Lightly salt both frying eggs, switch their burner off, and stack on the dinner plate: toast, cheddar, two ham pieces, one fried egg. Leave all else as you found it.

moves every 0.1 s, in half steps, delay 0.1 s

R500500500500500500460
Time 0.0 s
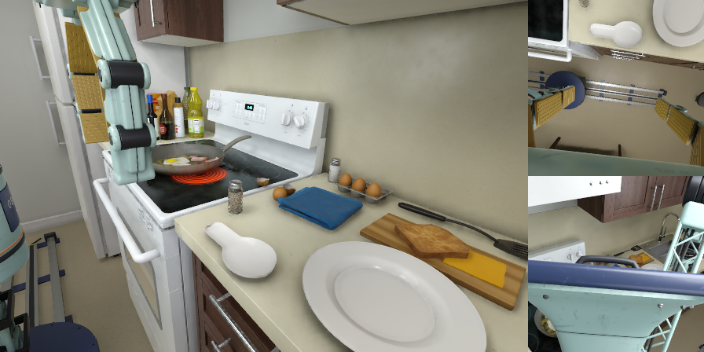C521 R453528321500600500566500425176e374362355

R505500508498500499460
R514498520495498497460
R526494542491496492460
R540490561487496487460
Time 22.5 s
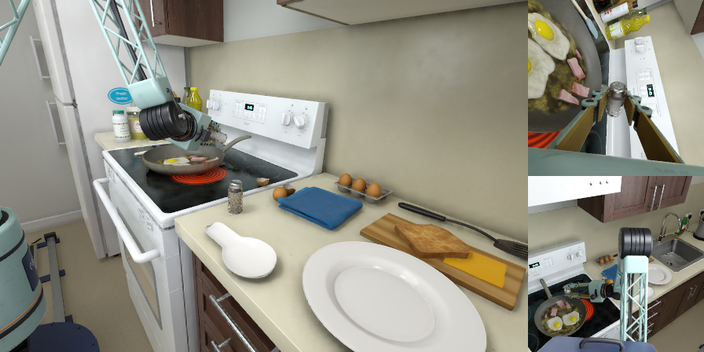C521 R452554485518527595543411518038e392421399

R596504453505530531500
R593504453506530532500
R593504453508530530500
R593502453508530530500
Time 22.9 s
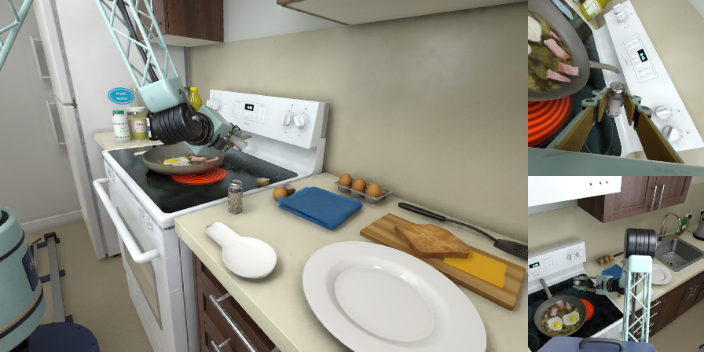C521 R473554474529529591566425503038e396424394

R596504453508532530500
R596504453506530529500
R594502452505530531500
R594502452505532531500
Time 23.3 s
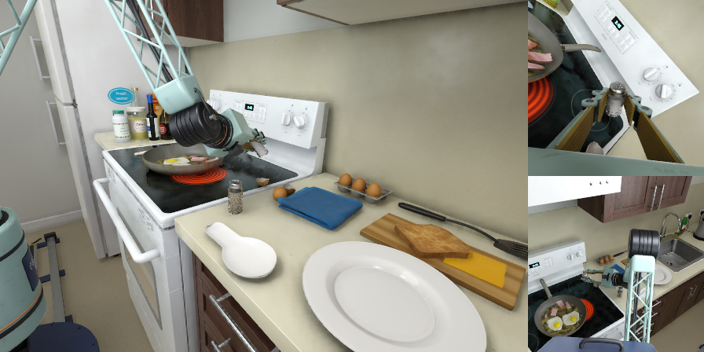C521 R494556464539532586581444485038e400426390

R593504453506532529500
R595504454506530529500
R593502453508530530500
R594504456506532529500
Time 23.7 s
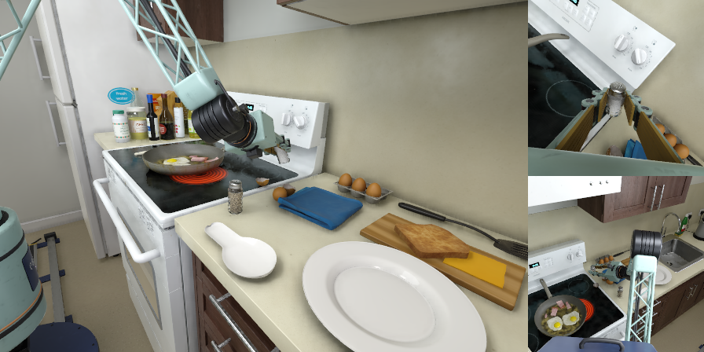C521 R515557454546539580588466465038e404429387

R593508465504532528500
R591512485504532524500
R587516506506532517500
R584522532504532512500
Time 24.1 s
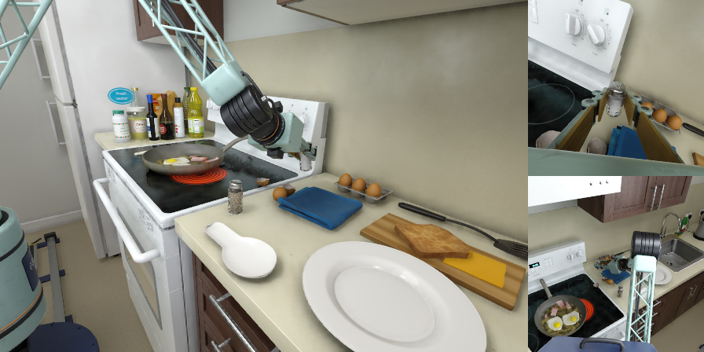C521 R535559448553546571584488447038e409433386

R582528547504532509500
R578530556503532507500
R574534559504530505500
R562534551504524505500
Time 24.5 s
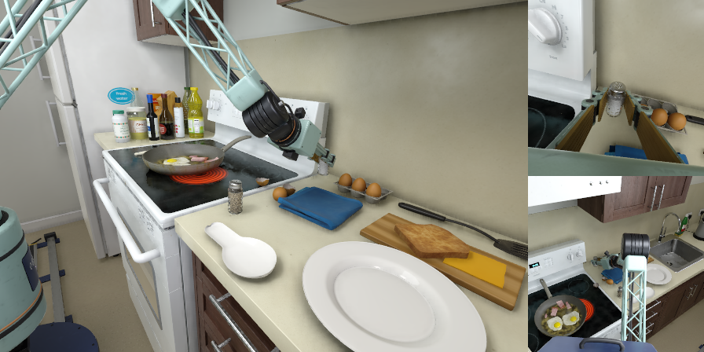C521 R553565457562549561571497430038e416440396

R548534541502520504500
R531530526500512500500
R517526518499506497500
R507518511
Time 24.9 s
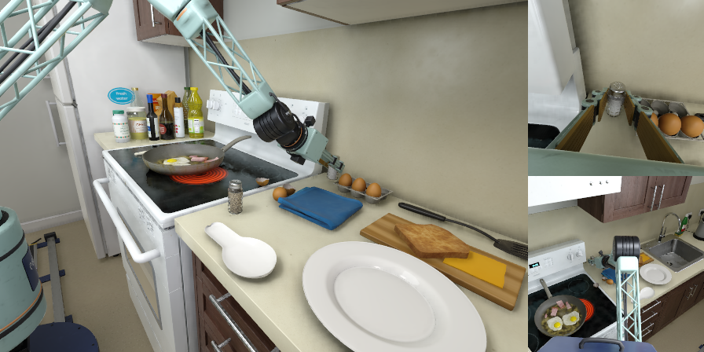C521 R562573465568550554562500422038e422447405

R502512508499502502512
R501506503499500502500
hold
hold
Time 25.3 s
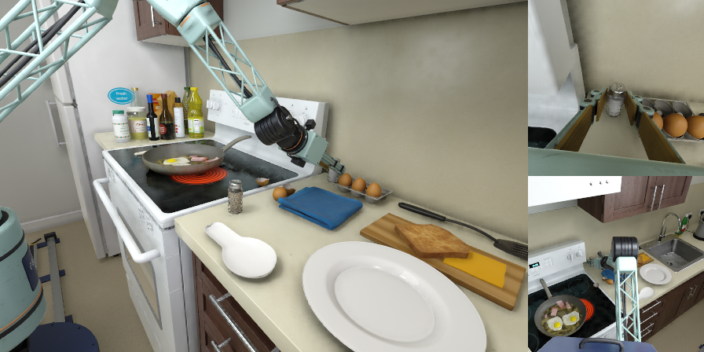C521 R563575466568550553562500421049e423449407

hold
hold
R490496494
R479490485502500501500
R461480472507504504500
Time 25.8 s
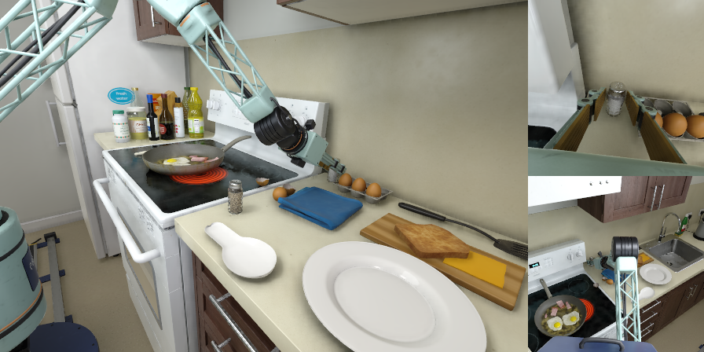C521 R562575465568550553562500421050e423448406

R447474464514506508494
R433456460528512515500
R427448463544518524500
R423442473558524532500
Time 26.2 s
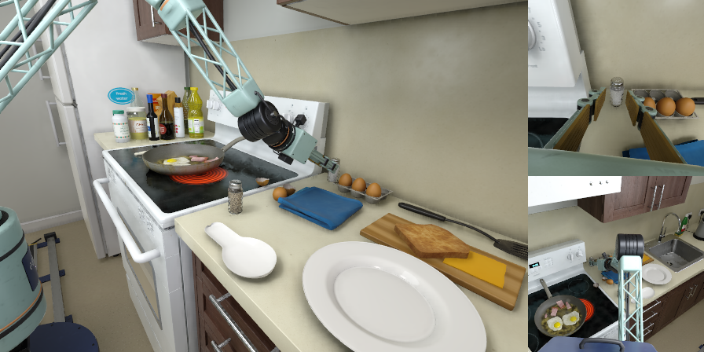C521 R551568458569548555556513418050e415440401

R429440486568526538500
R441446502573526542500
R451452512574524544500
R456456527573522546500
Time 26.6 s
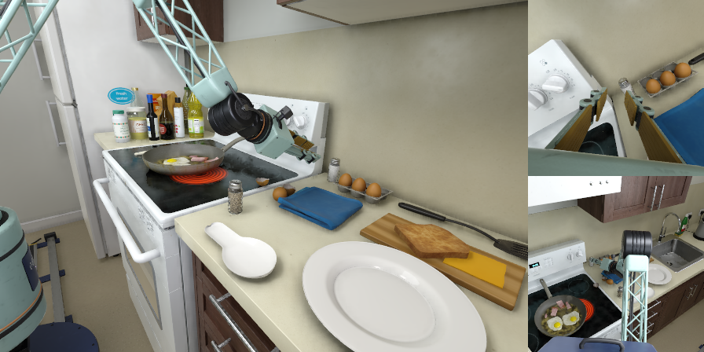C521 R536556454570538561529563428044e405430396

R461458537573520549500
R464458544575520550500
R465462542576522548500
R465460542574522547500
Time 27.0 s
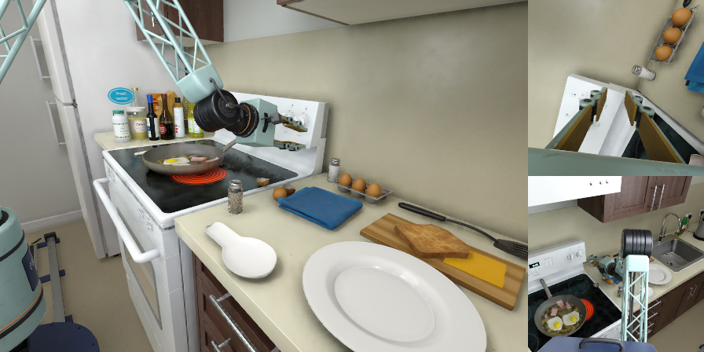C521 R527546461570528566489595472044e400427397

R469462544573522546500
R480468544562518540500
R497478545547514531500
R511490539531508519500
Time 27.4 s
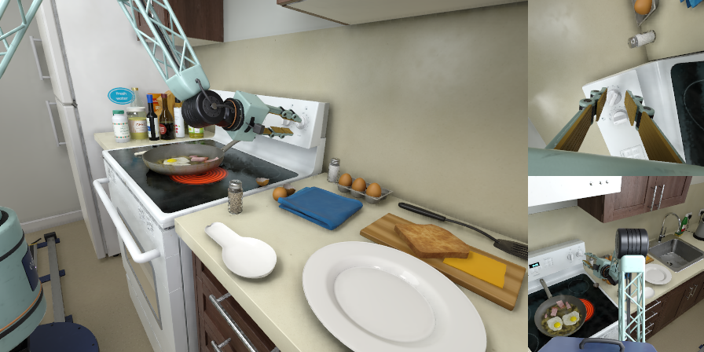C521 R521538470573518566455586526044e396424403

R522498534516504508500
R527506525
R519502519
R509500508500498500460
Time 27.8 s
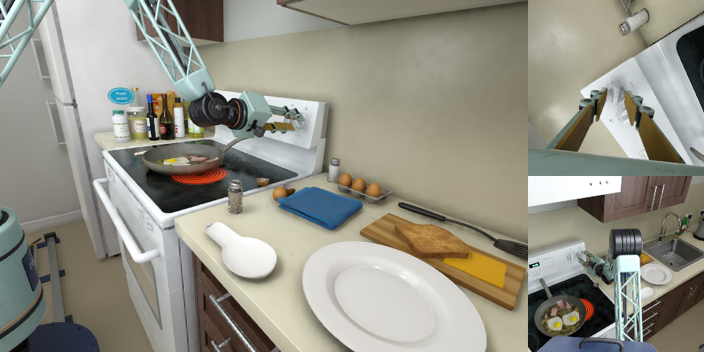C521 R525537478575515565449576541044e398426408

R503500502500500500460
R501500498500500500460
R499500502500500500470
hold
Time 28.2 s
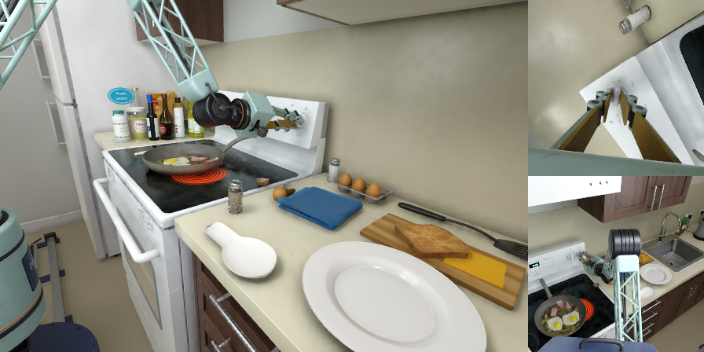C521 R526538479574515565449576541017e398427409

R501498498
hold
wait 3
R501498498485498486500
R501498498466494470500
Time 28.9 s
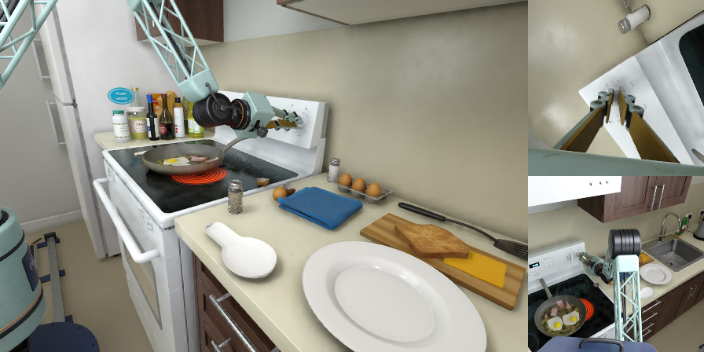C521 R526538479574515565449576541014e399427409

R501498498453490458500
R501498498445490451500
R501500498440488448500
R501500498440488448500
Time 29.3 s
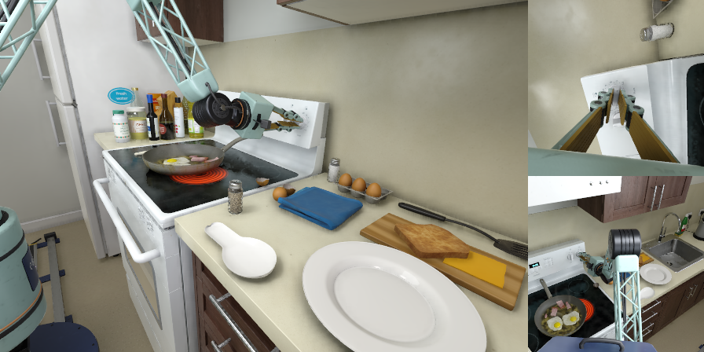C521 R526538479574515565472595510014e398427409

R501500498440488448500
R501500498440488448500
R501502498440488448500
R501502498442488449500
